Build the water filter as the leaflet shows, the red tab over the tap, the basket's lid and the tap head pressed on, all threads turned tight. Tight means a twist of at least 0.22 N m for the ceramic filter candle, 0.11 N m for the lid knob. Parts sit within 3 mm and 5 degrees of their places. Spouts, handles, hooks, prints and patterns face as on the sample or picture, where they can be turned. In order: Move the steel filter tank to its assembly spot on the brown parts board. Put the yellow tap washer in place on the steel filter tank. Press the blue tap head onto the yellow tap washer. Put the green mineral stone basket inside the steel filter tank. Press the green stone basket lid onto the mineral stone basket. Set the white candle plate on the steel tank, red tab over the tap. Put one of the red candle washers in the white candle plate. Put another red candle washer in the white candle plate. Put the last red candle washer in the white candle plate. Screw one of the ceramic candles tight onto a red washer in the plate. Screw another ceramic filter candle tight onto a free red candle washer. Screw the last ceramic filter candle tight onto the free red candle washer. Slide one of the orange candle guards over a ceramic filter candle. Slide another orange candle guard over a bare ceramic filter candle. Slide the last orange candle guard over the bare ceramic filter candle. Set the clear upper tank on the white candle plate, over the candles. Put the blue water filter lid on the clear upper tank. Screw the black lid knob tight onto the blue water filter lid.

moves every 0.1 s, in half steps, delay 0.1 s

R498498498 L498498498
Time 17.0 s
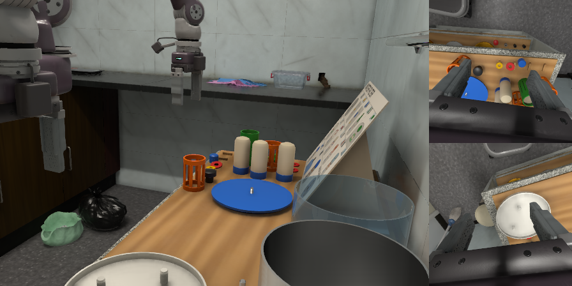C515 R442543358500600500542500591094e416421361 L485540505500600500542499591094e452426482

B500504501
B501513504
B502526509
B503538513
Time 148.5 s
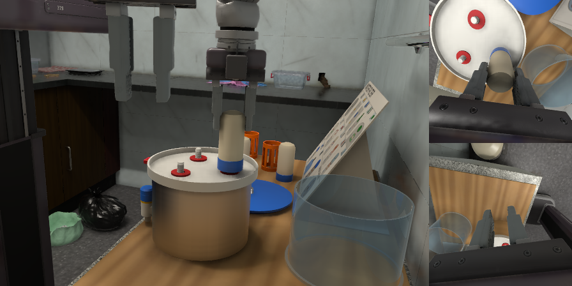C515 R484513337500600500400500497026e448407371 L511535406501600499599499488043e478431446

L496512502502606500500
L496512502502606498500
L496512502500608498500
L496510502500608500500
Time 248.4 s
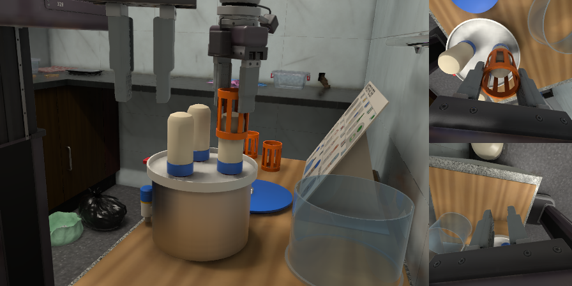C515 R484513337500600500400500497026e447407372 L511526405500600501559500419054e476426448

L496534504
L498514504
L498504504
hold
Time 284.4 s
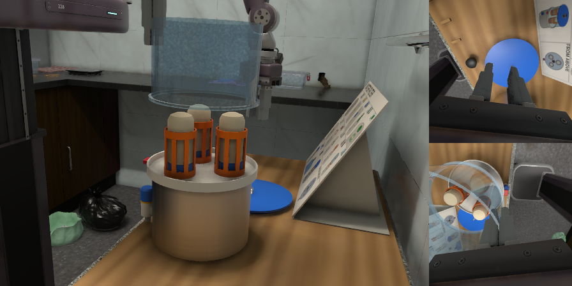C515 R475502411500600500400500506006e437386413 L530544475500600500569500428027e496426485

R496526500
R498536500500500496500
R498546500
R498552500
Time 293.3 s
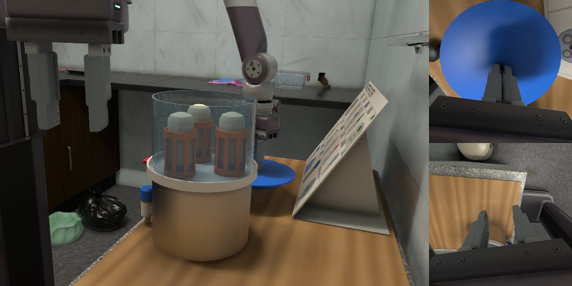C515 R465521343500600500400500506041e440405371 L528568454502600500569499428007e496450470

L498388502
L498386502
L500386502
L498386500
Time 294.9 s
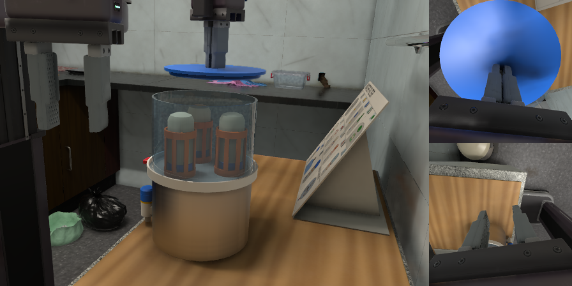C515 R465522343500600500400500506041e440405371 L501512427501600501569500428007e468403462

L468510472
L481504483
L491500493
hold
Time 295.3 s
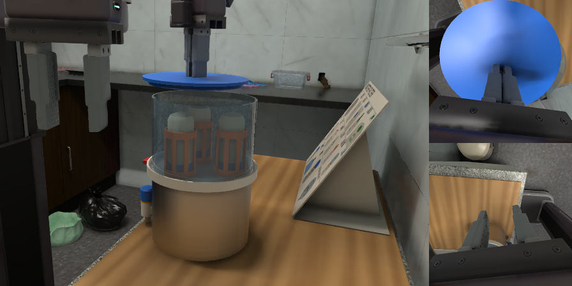C515 R465521343500600500400500506041e440405372 L494514420501600500569499428007e465406457

hold
hold
L500498498
L503500492
L509502479
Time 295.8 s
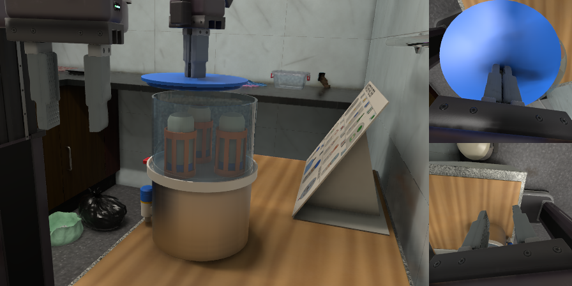C515 R465521343500600500400500506041e440405371 L494515419501600500569499428007e465406457

L514504471
L516506467
L516506467
L511506477
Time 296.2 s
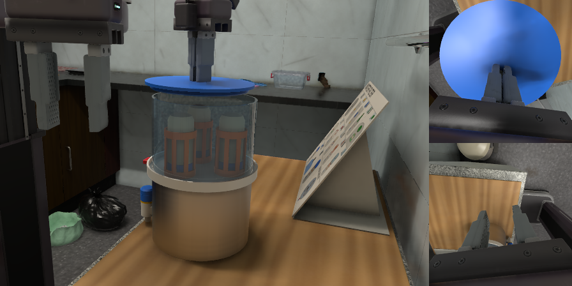C515 R465521343500600500400501506041e440405371 L496516413501600500569500428007e467410453

L505504490
L500502498
L498498502
hold
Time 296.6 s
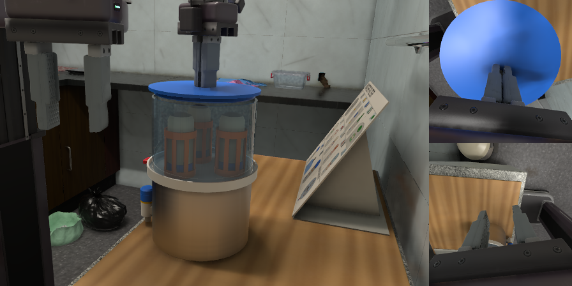C515 R465521343500600500400500506041e440405372 L498518409501600500569499428007e468413451

hold
L500500502
L500502502
L500506502
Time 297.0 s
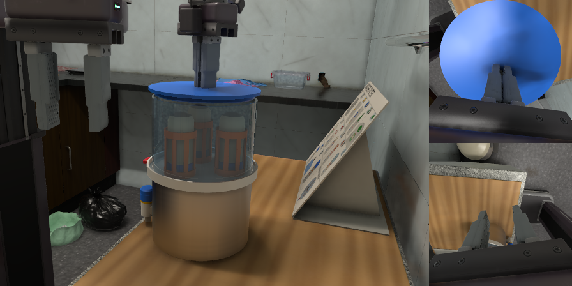C515 R465521343500600500400500506041e440405371 L498518409501600500569499428007e468413451

L498510502
L498512502
L498510502
hold
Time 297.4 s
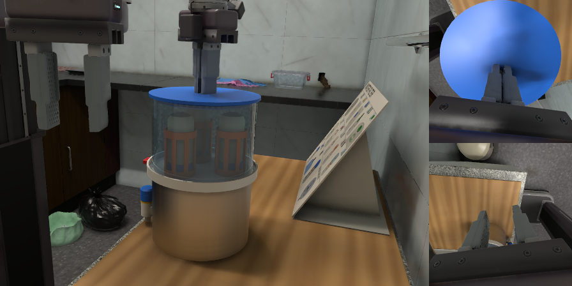C515 R465521343500600500400501506041e440405371 L499520409501600500569499428007e469415450

hold
L498502504500500500516
hold
hold
hold
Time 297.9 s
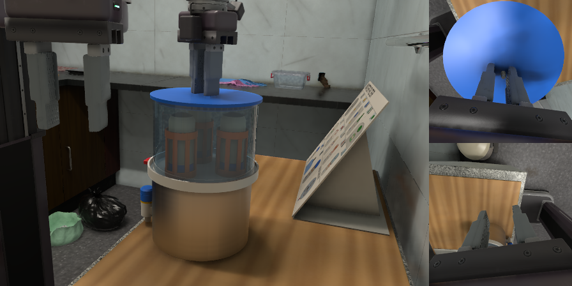C515 R465521343501600500400501505041e440405371 L498521409501600500569500428022e469415450

hold
hold
L500490502
L500476504500498500503
L499456520500488500500
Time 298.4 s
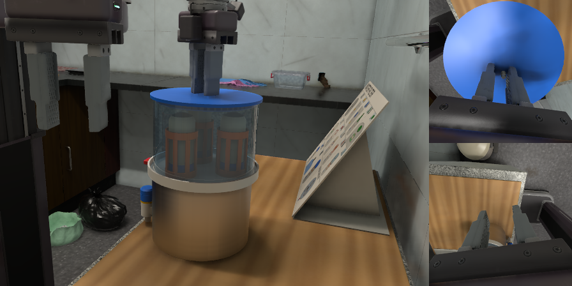C515 R465522343500600500400501506041e440406371 L498520409501600500569500428023e469415451

L499448542500478500503
L501468574500474500500
L504496598500474500500
L505516606500478500500
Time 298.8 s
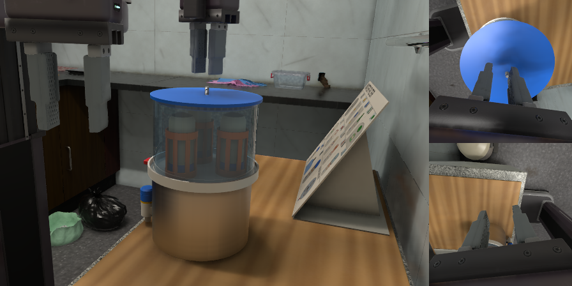C515 R465521343501600500400501505041e440405372 L499512417501600500578499437028e468406457

L505528606500482500504
L505532604502482500500
L505534604502480500503
L505536604500480500500
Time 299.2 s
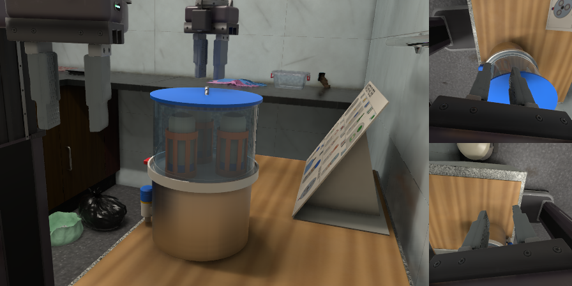C515 R465521343500600500400500505041e440406371 L500516437501600499585499448032e471403467

L503538604500480500500
L504544598502478500500
L504556592502478500506
L503570582502476498500
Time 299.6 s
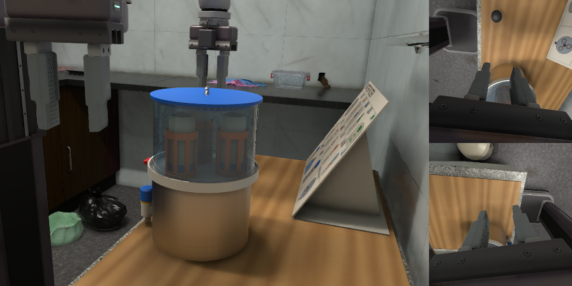C515 R465521343501600500400501506041e440406371 L501526460500600499593499464035e477405476

L503580572502476498500
L502588556500476500500
L501596540500476500505
Re500498500 L500602524500478498500e528596504
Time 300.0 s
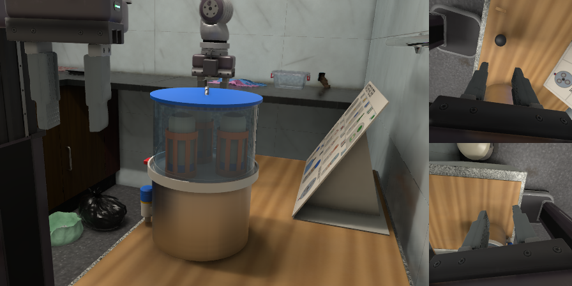C515 R465521343501600500400501506041e440406371 L502540474500600500598500478041e487418482

Re502500498 L499604514500478498500e518602501
L498596506500480498500
L498584504500484498500
L498562502500488498500
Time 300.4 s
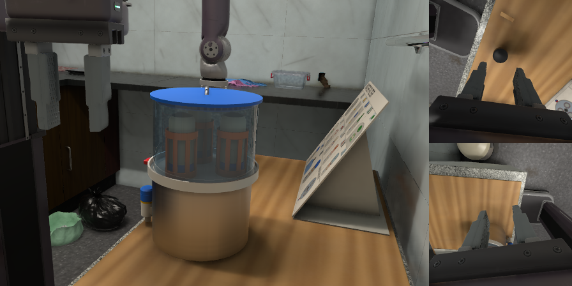C515 R465521343501600500400501506041e440405371 L503565478500600500600500496046e492439482

L498538502500492498500
Re502502498 L498516502e486520503
Le486508505
hold
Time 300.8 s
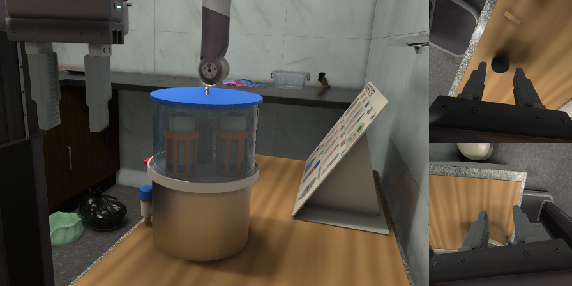C515 R465521343500600500400500505041e440405371 L503574478500600500600500502046e492448482

hold
hold
hold
L500500500
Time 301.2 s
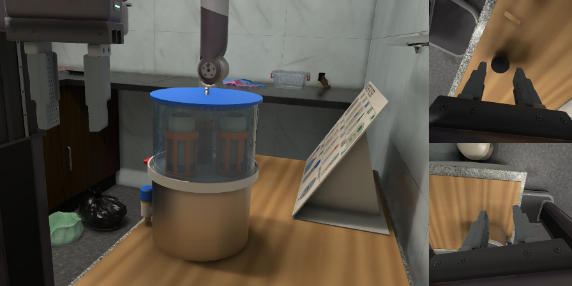C515 R465521343500600500400501506041e440405371 L503574478501600500600499502046e492448482

hold
hold
hold
L498508502
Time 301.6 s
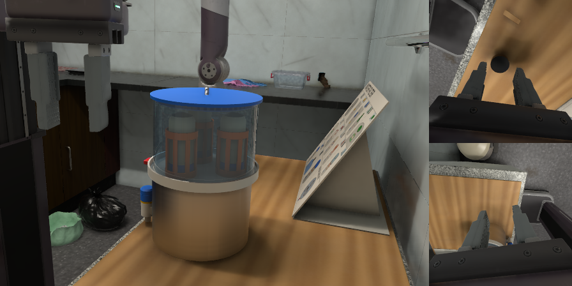C515 R465521343500600500400500506041e440405371 L503574478501600500600499502046e492448482

L498518502
L498530502
L498536502
L496534502
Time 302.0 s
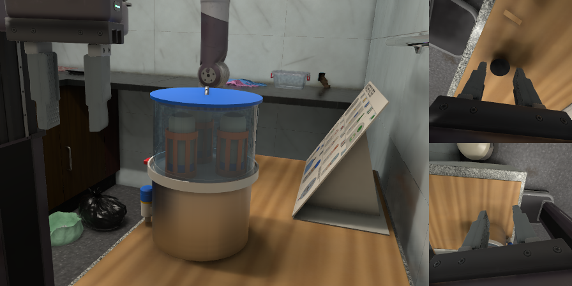C515 R465521343500600500400501506041e440405371 L503578478501600500600499502046e492452482

L498524502
L498512502
hold
hold
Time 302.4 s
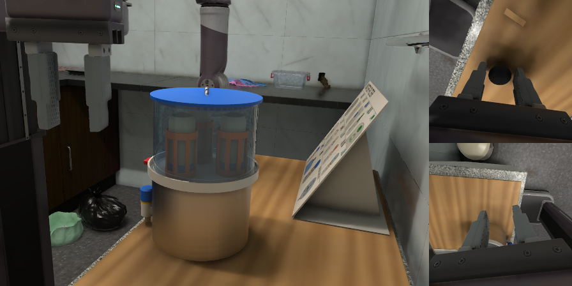C515 R465521343500600500400500506041e440405371 L503584478501600500600499502046e492458482

L500498500500500500485
hold
hold
L498498502
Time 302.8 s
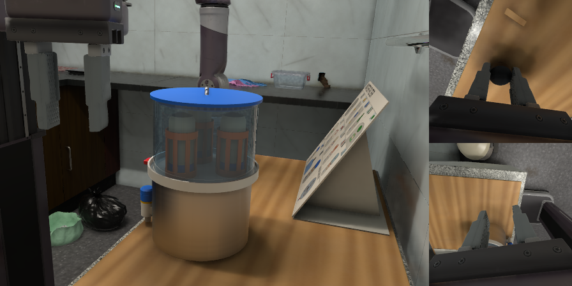C515 R465521343500600500400500506041e440405371 L503584478501600500600499502035e492458482

hold
L498498502500500500496
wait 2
L500486502
L500470502500496500500
L498444502500480500500
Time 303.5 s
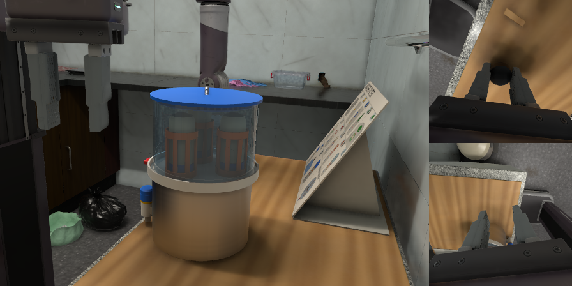C515 R465521343500600500400500506041e440405371 L503582478501600500600499503035e492457482

L498420500500462500500
Re502498500 L496400500500450500500e478408505
Re496504502 L498392500500444502500e472402508
Re498506504 L498390498500442502500e468400508
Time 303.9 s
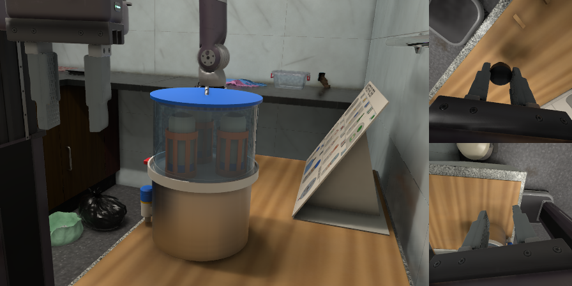C515 R465521343500600500400500506041e440405371 L503564478501600500595499531035e489441483

L498390496500440502500
L497392484500438502500
L496396470500436502500
L497404454500436500500
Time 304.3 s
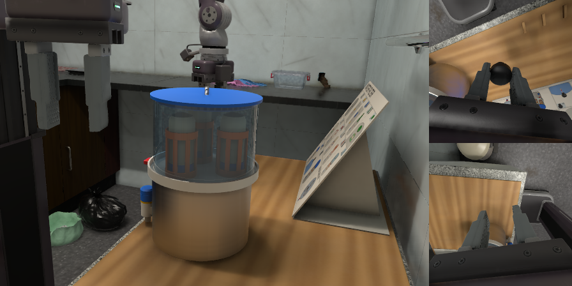C515 R465521343500600500400500506041e440406372 L502541475501600500572499570035e481420485

L494414440500436502500
L493424426500434502500
L494434414498436502500
L494444404498438500500
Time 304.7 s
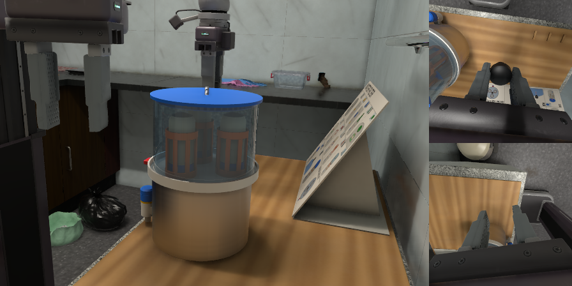C515 R465521343500600500400500506041e440406372 L501523462501600501532499595035e472407480

L494452400498440500500
L493456398498442500500
L491458396498444500500
L491458396498450500500
